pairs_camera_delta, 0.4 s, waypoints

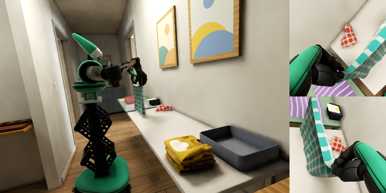R -36 -106 1270, 5 100 5, 43 -6 90, 0, tips 16 42 125, 21 52 126, 5 50 126, -13 47 121, -28 49 109. L -114 -140 1516, -8 99 15, -100 -8 -5, 0, tips 15 -40 125, 21 -52 126, 3 -49 125, -13 -47 122, -28 -49 109. Base. Camera 408, -9 -98 -16

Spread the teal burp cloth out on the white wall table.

R: position x=-3 y=-42 z=-8 rotation rx=-1.4 ry=+2.2 rz=+1.4 thumb thumb_x=+4 thumb_y=+39 thumb_z=-22 index index_x=-2 index_y=-22 index_z=-11 middle middle_x=-1 middle_y=-12 middle_z=-6 ring ring_x=+0 ring_y=+1 ring_z=+0 little little_x=+0 little_y=+0 little_z=+0 | L: position x=-3 y=-41 z=-7 rotation rx=+0.1 ry=-0.6 rz=+1.3 thumb thumb_x=+5 thumb_y=-40 thumb_z=-23 index index_x=-3 index_y=+26 index_z=-13 middle middle_x=+2 middle_y=+10 middle_z=-6 ring ring_x=+0 ring_y=+0 ring_z=+0 little little_x=+0 little_y=-1 little_z=+0
